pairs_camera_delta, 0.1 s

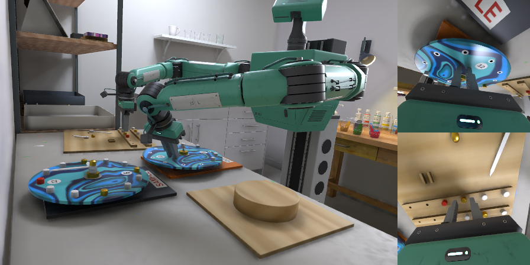R -325 -20 1213, -8 98 19, -43 -20 88, 30. L -81 67 866, 20 76 62, -86 -16 48, 13. Base. Camera 292, 8 -98 -19

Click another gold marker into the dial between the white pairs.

R: position x=-1 y=+12 z=+3 | L: position x=+0 y=+7 z=+2 rotation rx=-0.2 ry=-0.1 rz=+0.1 grip=+1 | base forward=+0 left=+0 turn_left=+0.0
